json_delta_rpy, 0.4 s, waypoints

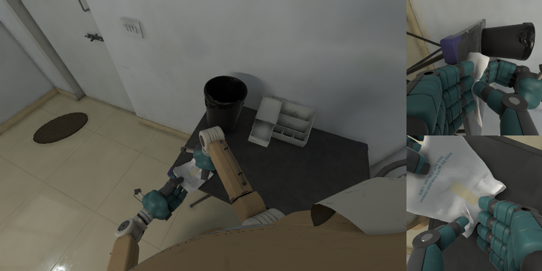R 429 -168 775, 6 4 -100, 87 -49 3, 15, tips 0 -23 180, 43 18 183, 14 18 183, -14 18 183, -43 18 183. L 403 -29 775, 53 -82 -21, 10 -18 98, 0, tips 0 11 180, 43 -10 184, 14 -10 184, -14 -10 184, -43 -10 184. Camera 85 -26 1552, 55 -20 -81, -35 -94 0

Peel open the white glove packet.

{"right": {"position": {"x": -3.4, "y": 2.3, "z": 1.2}, "rotation": {"roll": 0.5, "pitch": 0.1, "yaw": 0.9}, "grip": 0.06, "thumb": {"thumb_x": 0.0, "thumb_y": 3.8, "thumb_z": -0.1}, "index": {"index_x": 0.0, "index_y": -3.9, "index_z": -0.3}, "middle": {"middle_x": 0.0, "middle_y": -3.9, "middle_z": -0.3}, "ring": {"ring_x": 0.0, "ring_y": -3.9, "ring_z": -0.3}, "little": {"little_x": 0.0, "little_y": -3.9, "little_z": -0.3}}, "left": {"position": {"x": 0.1, "y": 0.1, "z": -0.1}, "thumb": {"thumb_x": 0.0, "thumb_y": -25.6, "thumb_z": -14.5}, "index": {"index_x": 0.0, "index_y": 12.0, "index_z": -5.5}, "middle": {"middle_x": 0.0, "middle_y": 12.0, "middle_z": -5.5}, "ring": {"ring_x": 0.0, "ring_y": 12.1, "ring_z": -5.5}, "little": {"little_x": 0.0, "little_y": 11.9, "little_z": -5.5}}}
